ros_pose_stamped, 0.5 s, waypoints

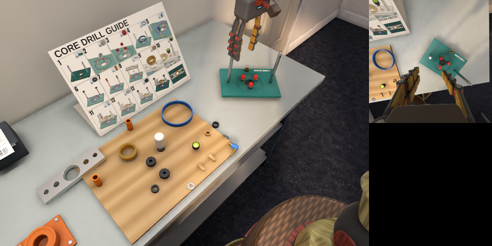R 554 -328 197, 1 -1 -100, -16 -99 1, 64. Camera 170 294 700, 46 -42 -78, -69 -72 -1
pose: {position: {x: 0.5541, y: -0.3281, z: 0.1973}, orientation: {x: 0.997, y: -0.078, z: 0.005, w: 0.004}}
gripper: {position: 0.0638}

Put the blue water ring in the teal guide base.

pose: {position: {x: 0.5847, y: -0.2094, z: 0.1830}, orientation: {x: 0.997, y: -0.081, z: 0.003, w: -0.001}}
gripper: {position: 0.1180}
